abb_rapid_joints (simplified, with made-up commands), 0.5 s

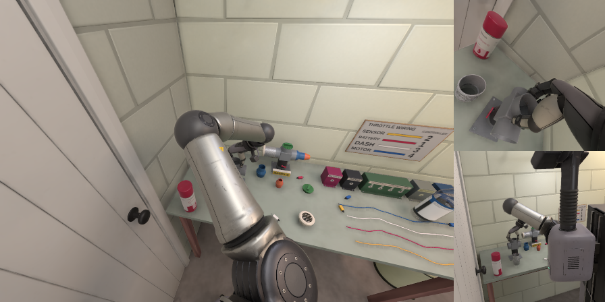R joints 118 18 -73 102 -82 83 53, 330 -501 143, 0 2 -100, 99 13 0, 40, tips 14 11 104, 18 64 105, 3 65 105, -11 57 102. Torso joints 696. Base. Head -57 41. Camera 95 -71 641, 41 -63 -66, -84 -54 0
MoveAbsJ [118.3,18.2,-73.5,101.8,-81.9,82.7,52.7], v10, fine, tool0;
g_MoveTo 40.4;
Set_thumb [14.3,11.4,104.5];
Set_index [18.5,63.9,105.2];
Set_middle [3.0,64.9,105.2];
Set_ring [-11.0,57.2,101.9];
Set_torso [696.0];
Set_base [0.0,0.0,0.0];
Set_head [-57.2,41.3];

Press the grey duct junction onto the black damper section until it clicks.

MoveAbsJ [118.1,18.0,-73.5,101.5,-82.3,82.6,53.4], v10, fine, tool0;
g_MoveTo 52.1;
Set_thumb [14.1,3.9,103.5];
Set_index [18.7,71.7,105.2];
Set_middle [2.9,72.2,105.0];
Set_ring [-11.1,66.4,102.1];
Set_base [-0.1,-0.2,0.0];
